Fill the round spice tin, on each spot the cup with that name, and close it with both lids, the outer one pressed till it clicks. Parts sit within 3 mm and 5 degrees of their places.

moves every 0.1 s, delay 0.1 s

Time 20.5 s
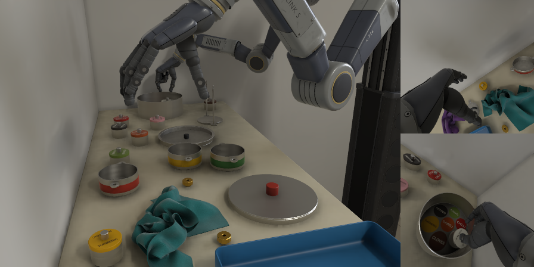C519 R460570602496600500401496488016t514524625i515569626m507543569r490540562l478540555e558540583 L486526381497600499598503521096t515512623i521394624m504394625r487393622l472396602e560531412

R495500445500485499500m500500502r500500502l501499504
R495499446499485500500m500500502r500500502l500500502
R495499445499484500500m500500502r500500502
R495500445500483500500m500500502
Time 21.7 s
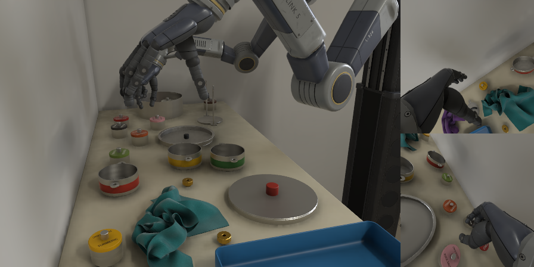C519 R450570530498600498434497425016t515524625i515569626m507543574r490540566l479539560e538534570 L486526381497600499598503521096t515512623i521394624m504394625r487393622l472396602e560531412

R496511452499488501500
R497518463499491501500
R499518480500494500500
R500514493
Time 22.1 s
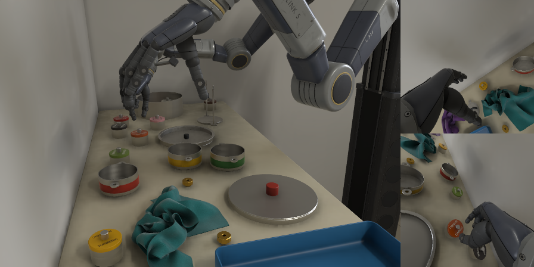C519 R448575513498600497447497415016t515524625i515569626m507543574r490540566l479539560e533532563 L486526381497600500598503521096t515512623i521394624m504394625r487393622l472396602e560531412

R501507500
R501502501
hold
hold
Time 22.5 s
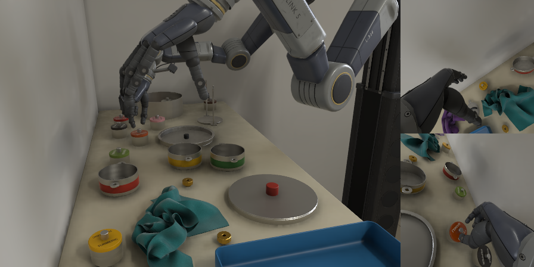C519 R447579511498600497449497414016t515524625i515569626m507543574r490540566l479539560e532532561 L486526381497600500598503521096t515512623i521394624m504394625r487393622l472396602e560531412

hold
hold
hold
R502500502
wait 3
R501505501t500506500i500493500
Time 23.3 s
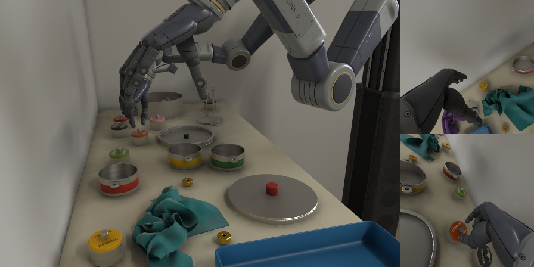C519 R447579511498600497449497414016t515524625i515569626m507543574r490540566l479539560e532532561 L486526381497600500598503521096t515512623i521394624m504394625r487393622l472396602e560531412

R502511501
R502511501t500506500i501493500
R501507500t500505500i501493500
R501503500t500505500i501493500
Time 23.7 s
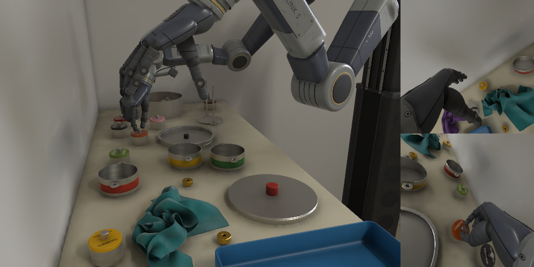C519 R447583512499600497449497414006t515531625i515562626m507543574r490540566l479539560e532533560 L486526381497600500598503521096t515512623i521394624m504394625r487393622l472396602e560531412

Rt500505500i501493500
Rt500502499i501496499
Rt500506498i501493497m500500499r500501499l500500499
Rt500509497i501491496m500500497r500500497l501500497
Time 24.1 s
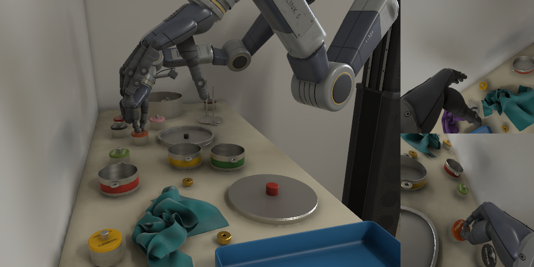C519 R447583511498600497449497414003t515532625i516558626m507543574r490540566l479539560e533533560 L486526381497600500598503521096t515512623i521394624m504394625r487393622l472396602e560531412

Rt501510497i501491497
Rm500500497r500500497l501501497
Rm500500497r500500497l500500497
R502497500t501508498m500500497r500500497l500500498
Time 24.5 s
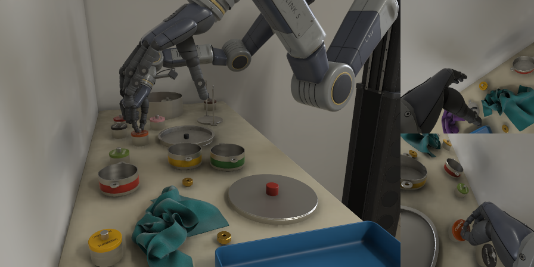C519 R447584512499600497449497414002t515534624i516557626m507543570r490540562l479540556e533533560 L486526381497600500598503521096t515512623i521394624m504394625r487393622l472396602e560531412

R501488500m500500497r500500497l500500498
R501476501
R500461503500504500500m500500497r499501498l500501498e496493510
R501452507500508500500e497492513
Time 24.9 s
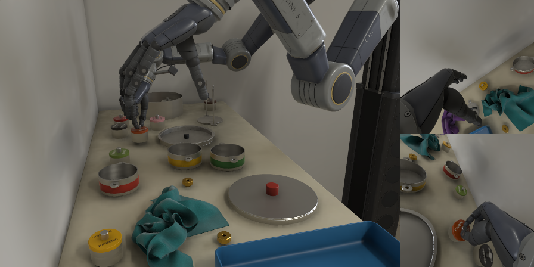C519 R447577512499600497448497415002t515533625i516557626m507543567r491540559l479540554e532532563 L486526381497600500598503521096t515512623i521394624m504394625r487393622l472396602e560531412

R502453519500511500500e500494515
R503461531500512500500m500501499r500502499l500501499e504497517
R504472542500512500500
R504482549500513500500
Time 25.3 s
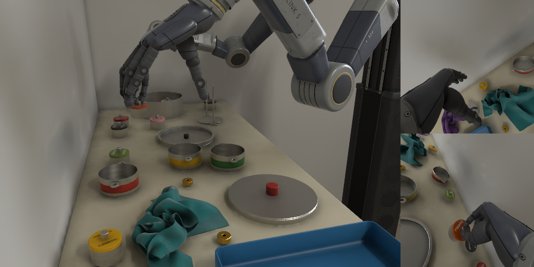C519 R448560519498600498436497423002t515533625i516557626m507544565r490541558l478541552e533531568 L486526381497600500598503521096t515512623i521394624m504394625r487393622l472396602e560531412

R504492552500514500500
R504497552500514499500
R504498552500514500500
R504499553500515500500
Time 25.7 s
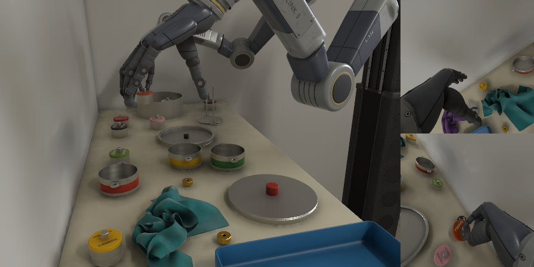C519 R450555544497600498420496440002t515533625i516557626m507545565r490542557l478541552e542534577 L486526381497600500598503521096t515512623i521394624m504394625r487393622l472396602e560531412

R504500553500515500500e513501514
R504499552500514500500e511499514
R504499552500514500500e509499512
R504499552501514500500
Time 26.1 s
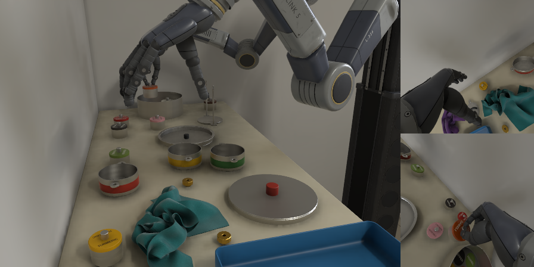C519 R451555564497600498410496457002t515533625i516557626m507545565r490542557l478541552e547535581 L486526381497600500598503521096t515512623i521394624m504394625r487393622l472396602e560531412

R504499553501513500500
R504500552500512500500
R504503549500511500500
R503507543501509500500
